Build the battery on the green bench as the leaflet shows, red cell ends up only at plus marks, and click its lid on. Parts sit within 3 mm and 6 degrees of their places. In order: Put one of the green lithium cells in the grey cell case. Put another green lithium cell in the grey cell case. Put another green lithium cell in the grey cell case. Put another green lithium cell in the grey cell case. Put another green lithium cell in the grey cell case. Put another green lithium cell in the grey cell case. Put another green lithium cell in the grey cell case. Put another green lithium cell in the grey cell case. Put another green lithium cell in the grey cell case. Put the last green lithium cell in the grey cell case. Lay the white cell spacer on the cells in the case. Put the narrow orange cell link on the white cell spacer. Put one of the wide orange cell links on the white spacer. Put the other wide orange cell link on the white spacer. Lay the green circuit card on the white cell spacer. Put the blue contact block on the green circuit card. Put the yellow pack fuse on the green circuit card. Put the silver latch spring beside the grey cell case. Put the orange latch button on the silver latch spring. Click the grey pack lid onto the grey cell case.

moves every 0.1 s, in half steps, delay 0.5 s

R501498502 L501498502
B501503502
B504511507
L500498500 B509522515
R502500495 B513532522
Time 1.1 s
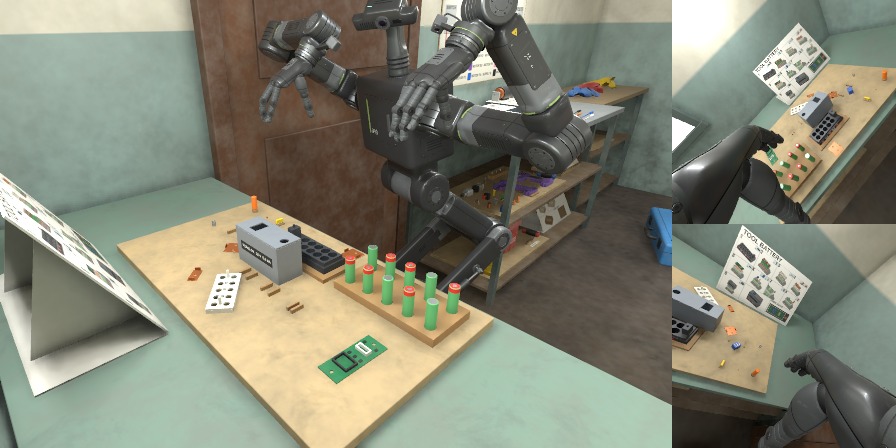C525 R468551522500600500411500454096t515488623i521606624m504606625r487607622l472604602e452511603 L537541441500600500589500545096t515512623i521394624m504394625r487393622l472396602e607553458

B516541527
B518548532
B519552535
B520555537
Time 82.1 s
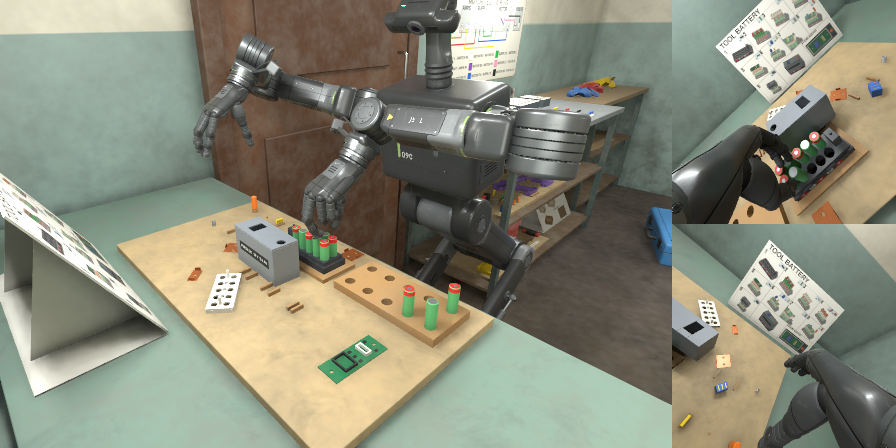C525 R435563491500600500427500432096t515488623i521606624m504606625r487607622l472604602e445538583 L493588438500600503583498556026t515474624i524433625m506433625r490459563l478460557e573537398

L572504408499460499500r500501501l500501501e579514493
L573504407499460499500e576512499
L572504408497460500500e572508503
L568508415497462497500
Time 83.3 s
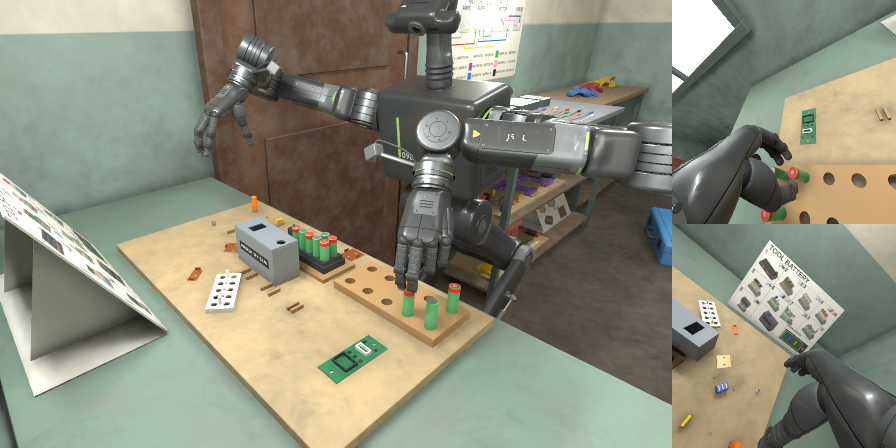C525 R435562491500600500427500432096t515488623i521606624m504606625r487607622l472604602e445538583 L528591392500600500529500596030t515476624i524431625m506431625r490460566l478461560e612542394

hold
hold
L500498503
hold
hold
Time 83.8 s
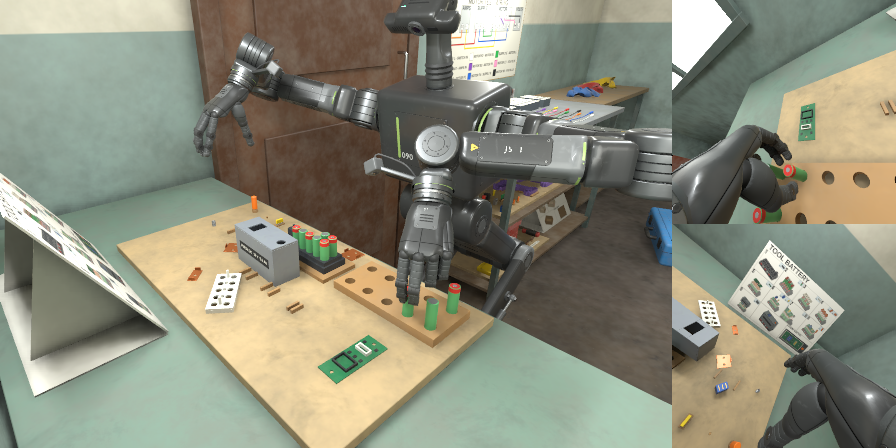C525 R435562491500600500427500432096t515488623i521606624m504606625r487607622l472604602e445538583 L528594392500600500529500596030t515476624i524431625m506431625r490460566l478461560e612543394

hold
Lt500496500i500504500m500505500
hold
Lt500496500i500505500
Lt500496500i500505500m500505500
Li500505500m500505500
Lt500497500i500505500m500505500
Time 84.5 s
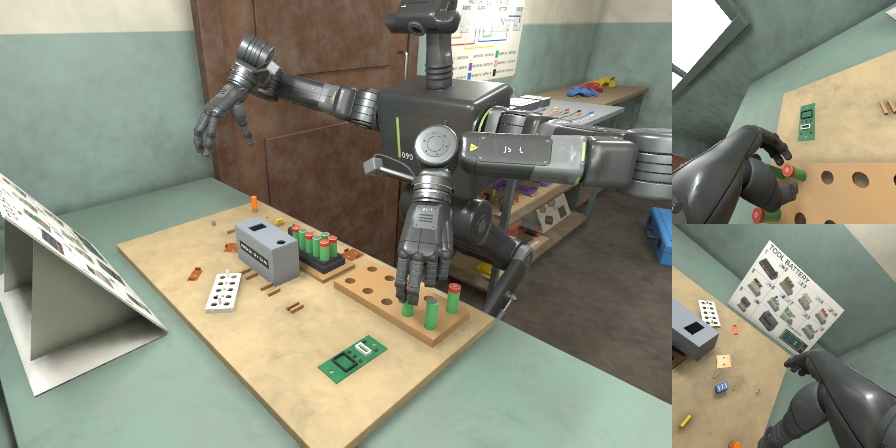C525 R435562491500600500427500432096t515488623i521606624m504606625r487607622l472604602e445538583 L528594392500600500529500596030t515476624i524431625m506431625r490460566l478461560e612543394

Lt500497500i500505500m500505500
Lt500496500i499505500m500505500
Lt500501500i499500500m500505500
Lt500499500i499501500m500501500
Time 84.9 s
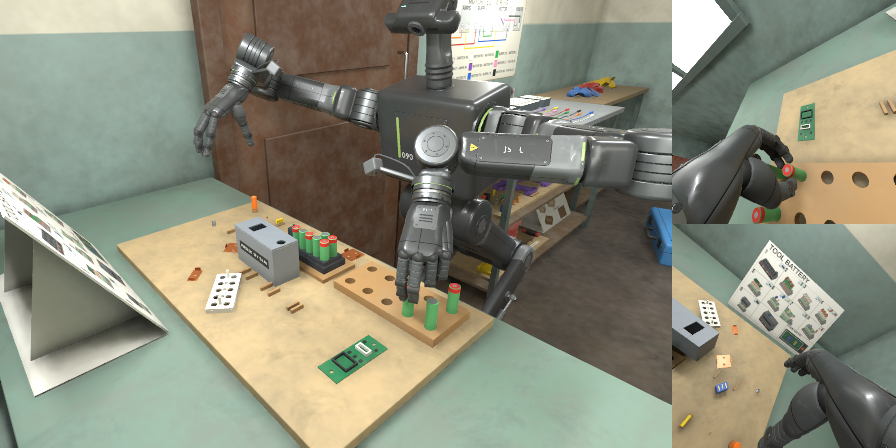C525 R435562491500600500427500432096t515488623i521606624m504606625r487607622l472604602e445538583 L528594392500600500529500596017t515470624i524438625m506438625r490460566l478461560e612543394

Lt501494499i499504499m500501499r500500499
Lt501488497i499506498m500502498r500500497l501499498
Lt501490497
Li499507498m500504498r500500497l501499497
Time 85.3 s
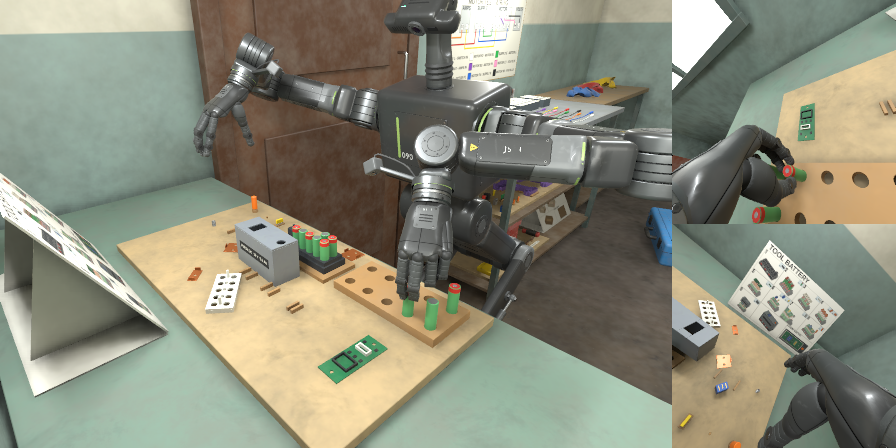C525 R435562491500600500427500432096t515488623i521606624m504606625r487607622l472604602e445538583 L528594392500600500529500596013t515470625i524441626m506443626r490460566l478461560e612543394

L500480503t501491498r500500497
L500448503l500500498
L489428517499506501500r500500497l500500498
L470430543500514500500t502490497l500500498e469460501
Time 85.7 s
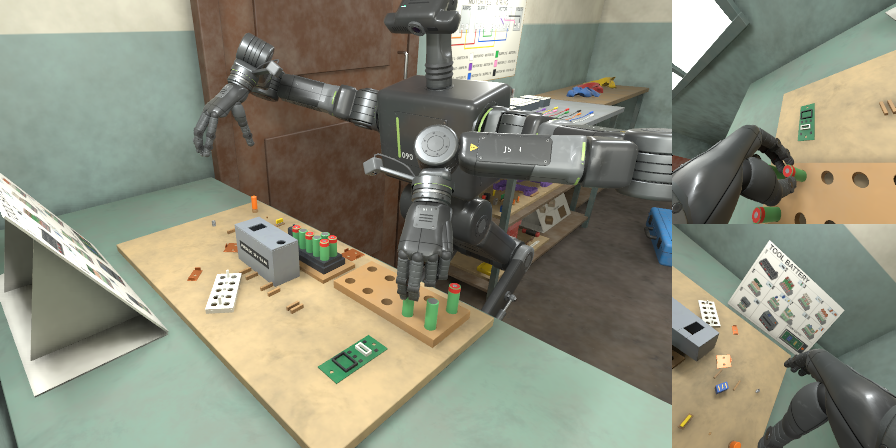C525 R435562491500600500427500432096t515488623i521606624m504606625r487607622l472604602e445538583 L528594392500600500529500596011t514468624i524441626m506443625r490460564l479460558e612543394

L450446566500524500500t502489497r500499497l500499498
L441464579500530500500r500499497l500499498
L437478586500532500500l500499498
L435482590500532500500m499505498r500499498l500499498
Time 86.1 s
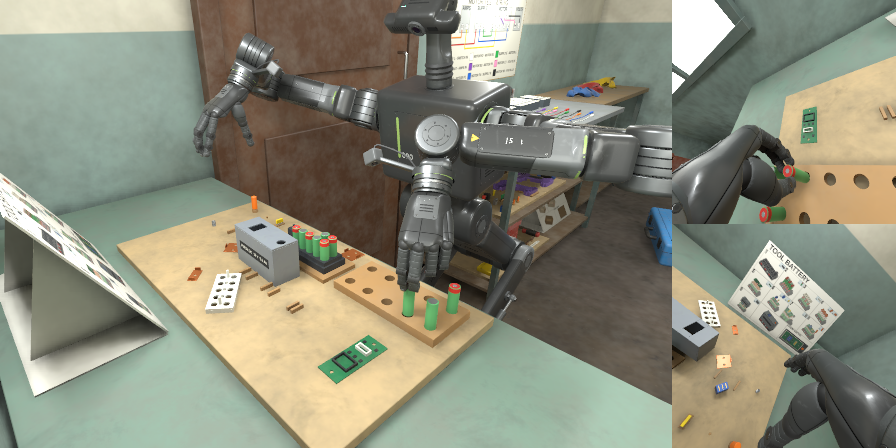C525 R435562491500600500427500432096t515488623i521606624m504606625r487607622l472604602e445538583 L527586393500600500530500595011t514469624i524442626m507444625r490460561l479460555e611541394

L435482590500532500500t502489497l500499498e424474507
L435480590501534501500i499507498r500499499e422474514
L437480589501534501500t502488496i499508497r500499499e423478517
L437482589501532501500r500498499e421484521
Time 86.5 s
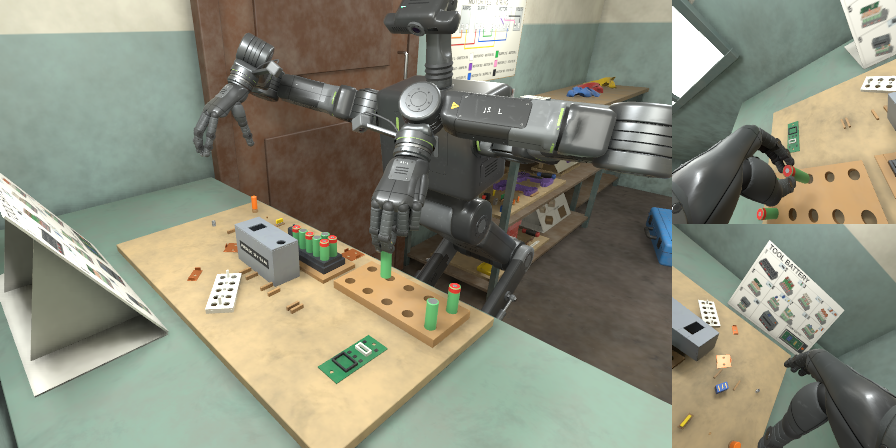C525 R435562491500600500427500432096t515488623i521606624m504606625r487607622l472604602e445538583 L516578407500600499548500588011t514468624i524442626m507444625r490459558l478459553e599534394

L438484585500532500500i498508497e424484524
L439486583500532500500e427486527
L455504565500526500500e442496522
L474532539501514501500
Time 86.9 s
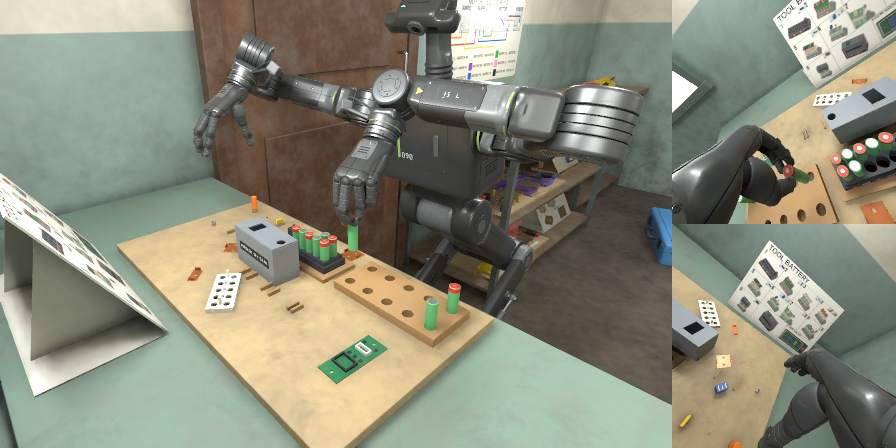C525 R435562491500600500427500432096t515488623i521606624m504606625r487607622l472604602e445538583 L504575423500600499564500577010t514468624i524442626m506444625r490458556l478458551e587530396

L492552514
L500558503
L504544499
L503522500
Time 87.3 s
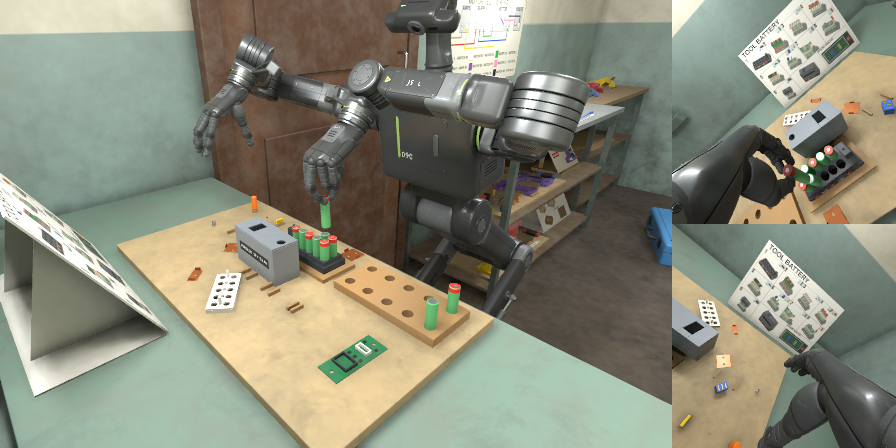C525 R435562491500600500427500432096t515488623i521606624m504606625r487607622l472604602e445538583 L491573440501600499579500561009t514467624i525442626m506445625r490457556l478458551e571527401

hold
hold
hold
hold
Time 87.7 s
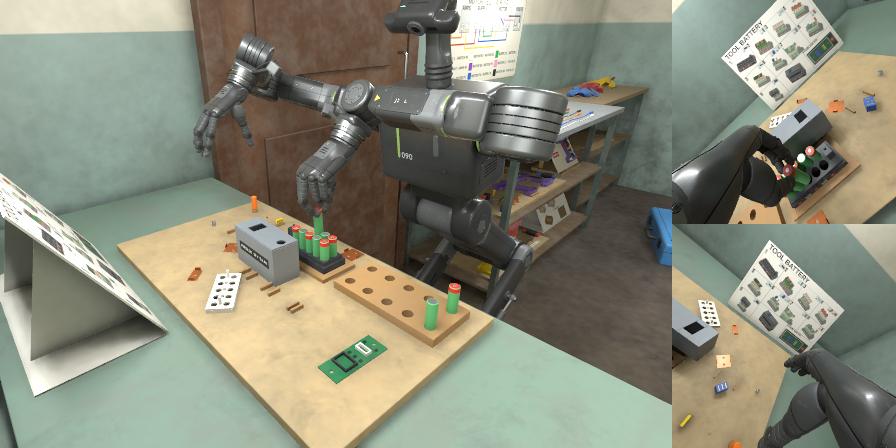C525 R435562491500600500427500432096t515488623i521606624m504606625r487607622l472604602e445538583 L489584443500600500582500558009t514467624i525442626m506445625r490457556l478458551e565532402

Lt503489497i498509497m500503499
L504498499
L506498497
hold
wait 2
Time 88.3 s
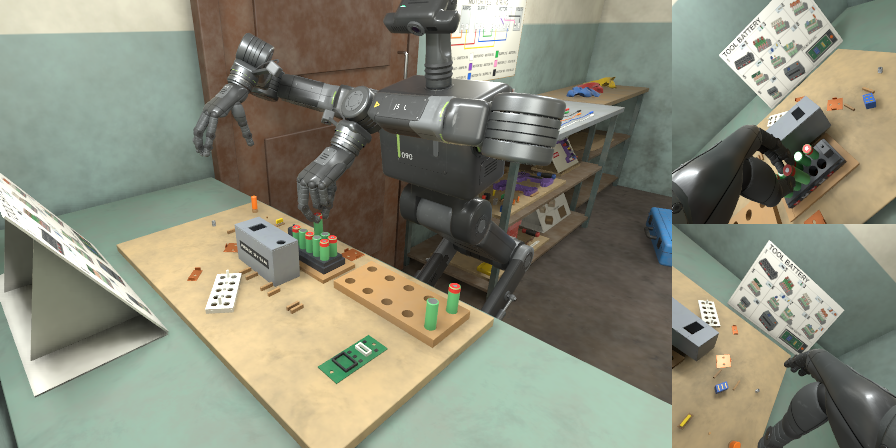C525 R435562491500600500427500432096t515488623i521606624m504606625r487607622l472604602e445538583 L488585443500600500582500558009t514467624i525442626m506445625r490457556l478458551e565533401

hold
hold
hold
L501498499499500501500
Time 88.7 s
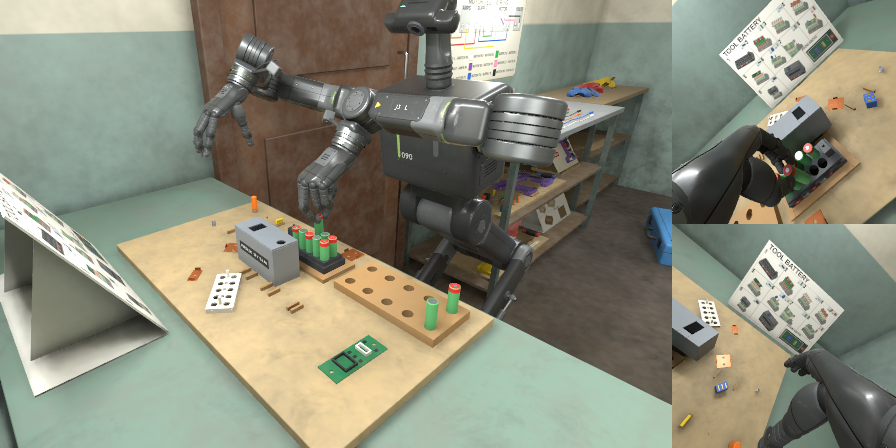C525 R435562491500600500427500432096t515488623i521606624m504606625r487607622l472604602e445538583 L489585443500600500582500558009t514467624i525442626m506445625r490457556l478458551e566533401

L503498494497500506500
L503502494497502506500
L504506496499500504500
L503508500
L503510500
L503510500
L503508500t503489497i497510496
L503508500
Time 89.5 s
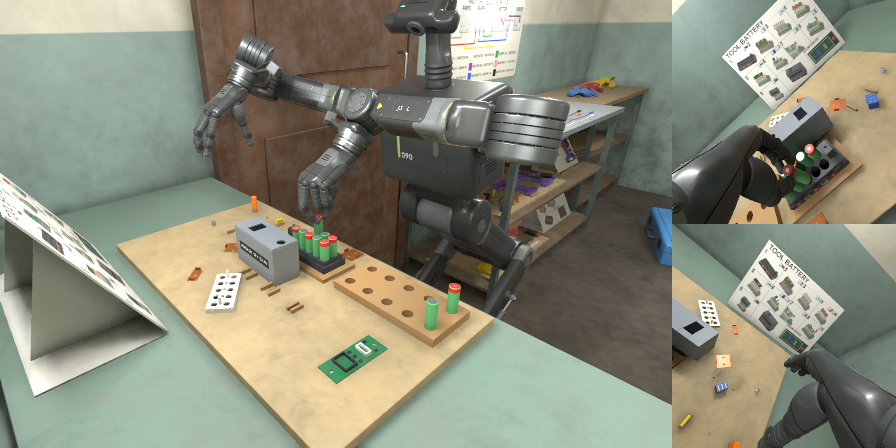C525 R435562491500600500427500432096t515488623i521606624m504606625r487607622l472604602e445538583 L489585442498600499582503558009t514467624i525442626m506445625r490457556l478458551e567534401

L503508500
L503506500
L503502500
hold
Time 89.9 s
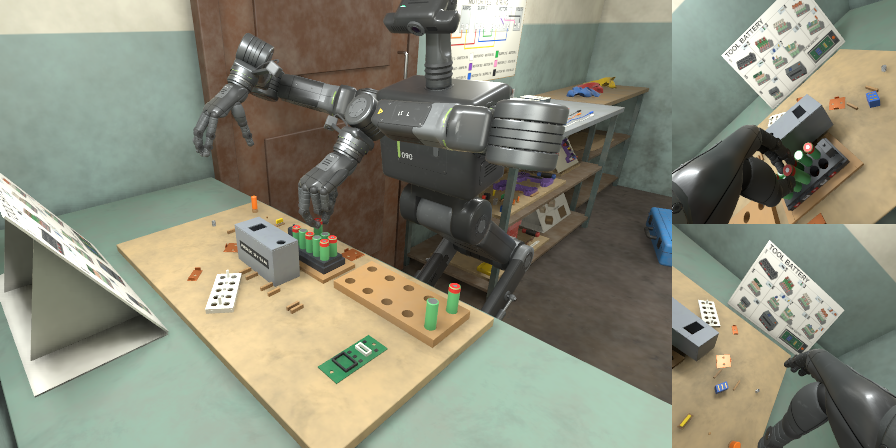C525 R435562491500600500427500432096t515488623i521606624m504606625r487607622l472604602e445538583 L489588442497600498582503558009t514467624i525442626m506445625r490457556l478458551e566535400

hold
L503498500t502491498i498507498m500501500
Lt501497499i499502499
Lt500501500i500499500m500499500
